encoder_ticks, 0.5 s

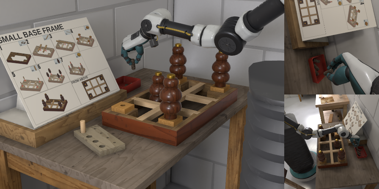R joints 37 33 57 23 -52 -36, 579 -583 133, 9 -47 -88, 98 18 1, 7, tips 15 35 124, 24 57 126, 6 57 125, -10 43 56, -22 42 51. Torso joints 404. Base. Camera 186 970 566, 21 -92 -34, -98 -22 -1
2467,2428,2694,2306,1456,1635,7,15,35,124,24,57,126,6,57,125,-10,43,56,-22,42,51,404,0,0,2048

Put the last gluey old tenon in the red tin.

2442,2431,2746,2295,1435,1662,0,17,49,120,22,47,122,6,51,122,-10,43,56,-21,42,51,404,34,-50,2078
